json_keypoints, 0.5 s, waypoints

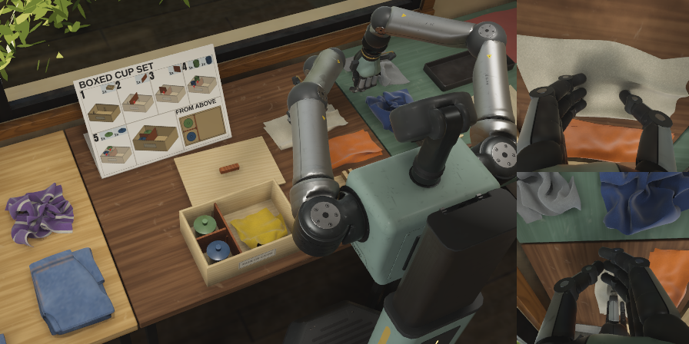R 648 -251 106, 14 0 -99, -99 -1 -14, 0, tips 0 -7 145, 23 3 146, 0 7 148, -23 2 146. L 632 -67 19, 1 1 -100, 5 -100 -1, 49, tips 0 34 145, 23 -33 147, 0 -33 147, -23 -33 147. Base. Camera -566 753 1554, 55 -30 -78, -42 -91 5
{"right": {"points": [630.5, -251.9, 224.6, 657.6, -251.4, 107.2, 637.8, -251.6, 104.4], "thumb": [0.0, -7.0, 145.0], "index": [23.0, 3.1, 146.3], "middle": [0.0, 7.4, 147.8], "ring": [-23.0, 2.4, 146.2]}, "left": {"points": [631.0, -68.5, 138.7, 633.5, -101.7, 18.3, 629.9, -32.5, 19.1], "thumb": [0.0, 34.3, 145.1], "index": [23.0, -32.7, 146.9], "middle": [0.0, -32.7, 146.8], "ring": [-23.0, -32.9, 146.6]}, "base": [0.0, 0.0, 0.000]}

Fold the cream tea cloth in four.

{"right": {"points": [630.5, -251.9, 224.4, 657.8, -251.4, 107.1, 638.0, -251.6, 104.2], "thumb": [0.0, -4.1, 144.0], "index": [23.0, 3.2, 146.3], "middle": [0.0, 3.8, 146.8], "ring": [-23.0, 2.3, 146.2]}, "left": {"points": [630.8, -68.9, 136.7, 632.9, -95.2, 16.3, 629.9, -38.8, 17.2], "thumb": [0.0, 27.8, 145.1], "index": [23.0, -23.8, 146.9], "middle": [0.0, -25.1, 146.8], "ring": [-23.0, -25.4, 146.7]}, "base": [-0.1, -0.1, 0.000]}
